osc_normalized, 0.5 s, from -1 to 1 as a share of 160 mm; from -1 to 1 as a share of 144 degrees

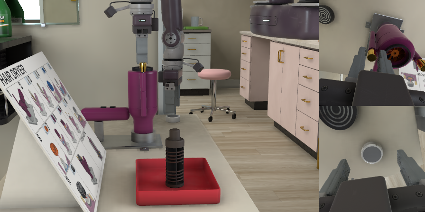R 357 -267 53, 0 -1 -100, -26 -97 0, 94. L 463 -67 228, 0 -1 -100, -2 100 -1, 26. Base. Camera 499 1253 361, -6 -98 -20, -100 7 0

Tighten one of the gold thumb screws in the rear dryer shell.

[0.000, 0.000, 0.000, 0.000, 0.000, 0.000, -1.00, 0.002, -0.001, 0.002, 0.000, 0.000, 0.416, 0.44, 0.000, 0.000, 0.000]
